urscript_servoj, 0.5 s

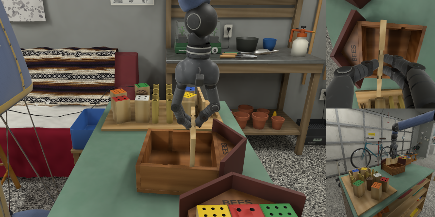R joints 121 38 -127 97 -69 24 -29, 811 -298 1010, -2 4 -100, -99 12 2, 5, tips 0 -15 175, 15 13 177, -15 13 177. Torso joints 663. Base. Camera 719 -958 1319, 1 92 -38, 100 -1 0
servoj([2.1127, 0.6695, -2.2240, 1.6890, -1.2020, 0.4135, -0.4982])
rq_move(246)
set_thumb([0.000, -0.015, 0.175])
set_index([0.015, 0.013, 0.177])
set_middle([-0.015, 0.013, 0.177])
set_torso([0.663])
set_base([0.000, 0.000, 0.0000])

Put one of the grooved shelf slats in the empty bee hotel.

servoj([2.0972, 0.6626, -2.2255, 1.6855, -1.1992, 0.4031, -0.4951])
rq_move(255)
set_thumb([0.000, 0.010, 0.163])
set_index([0.015, -0.011, 0.165])
set_middle([-0.015, -0.010, 0.165])
set_base([0.000, 0.000, -0.0003])
